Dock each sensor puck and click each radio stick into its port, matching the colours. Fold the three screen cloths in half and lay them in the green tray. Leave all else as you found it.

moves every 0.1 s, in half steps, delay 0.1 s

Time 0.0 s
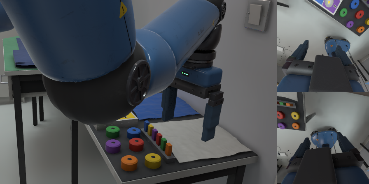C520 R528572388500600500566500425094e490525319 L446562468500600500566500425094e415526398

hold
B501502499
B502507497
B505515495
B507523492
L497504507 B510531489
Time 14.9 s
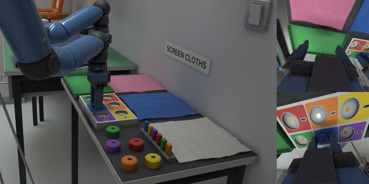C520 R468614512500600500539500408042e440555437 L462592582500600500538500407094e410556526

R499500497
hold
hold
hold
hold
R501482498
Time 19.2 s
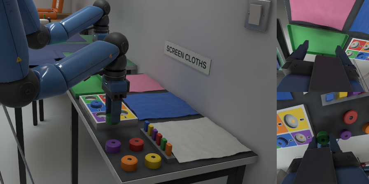C520 R485606472501600500539500408042e435563411 L462592582500600500538500407094e410556526

R462488588
R460496592
R461500590
R461500590
R459500589
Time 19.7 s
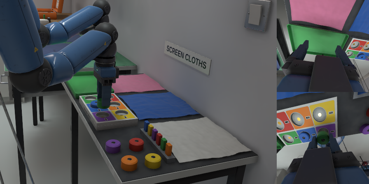C520 R475604496500600499539499408042e439560424 L462592582500600500538500407094e410556526

R459498589
R462498588
R463498586
R466500579
R470502568
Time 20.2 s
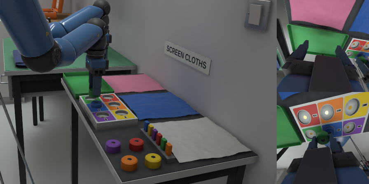C520 R464604520500600499539499408042e440552443 L462592582500600500538500407094e410556526

R478512549
R485524533
R493526517
R498522504
R500512500
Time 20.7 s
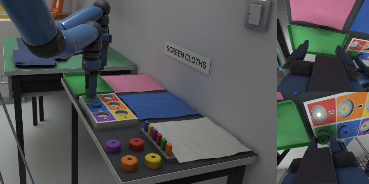C520 R460609530500600500539500408042e439545453 L462592582500600500538500407094e410556526

R501504498
hold
hold
R500506500
R500512500
R498514499
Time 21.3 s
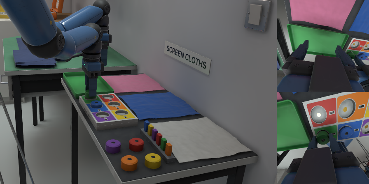C520 R460611530500600500539500408042e440545453 L462592582500600500538500407094e410556526

R498514499
R498512499
R500508500
hold
hold
